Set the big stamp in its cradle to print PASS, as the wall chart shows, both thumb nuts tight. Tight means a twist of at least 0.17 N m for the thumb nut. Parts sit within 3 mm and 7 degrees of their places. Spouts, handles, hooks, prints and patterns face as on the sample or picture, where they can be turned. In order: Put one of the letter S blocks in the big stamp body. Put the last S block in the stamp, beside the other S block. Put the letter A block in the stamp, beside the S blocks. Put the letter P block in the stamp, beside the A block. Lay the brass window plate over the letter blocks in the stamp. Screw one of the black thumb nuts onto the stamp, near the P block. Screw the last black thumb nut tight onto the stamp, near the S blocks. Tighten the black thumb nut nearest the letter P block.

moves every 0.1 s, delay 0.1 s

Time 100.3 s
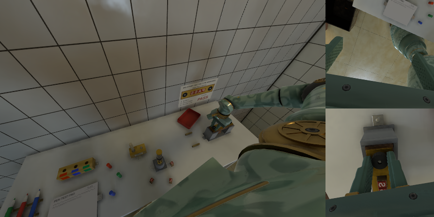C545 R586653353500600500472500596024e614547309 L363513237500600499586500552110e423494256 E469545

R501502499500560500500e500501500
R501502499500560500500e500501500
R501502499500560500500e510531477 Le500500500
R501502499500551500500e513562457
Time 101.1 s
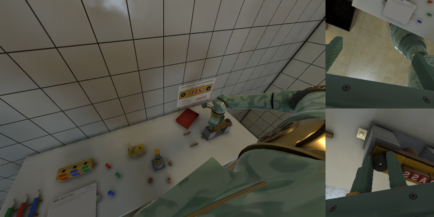C545 R581653355506600500555496583022e611554310 L363513237500600500586501552110e421494257 E469545

R496499501500500499500 B500500500
hold
hold
hold
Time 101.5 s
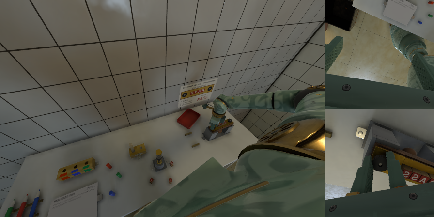C545 R583653354508600499555496583022e613554309 L363513237500600499586500552110e422494257 E469545

hold
hold
R496500501501499502500
hold
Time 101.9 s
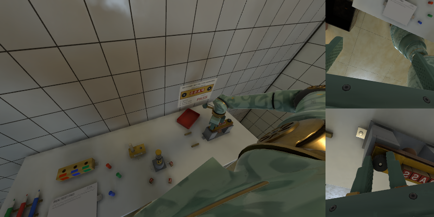C545 R583653354507600500555496583022e613553309 L363514237500600499586500552110e422494257 E469545

R497500501501500503500
R497500501501500503500
R497500501501500503500
R497500501501499503500
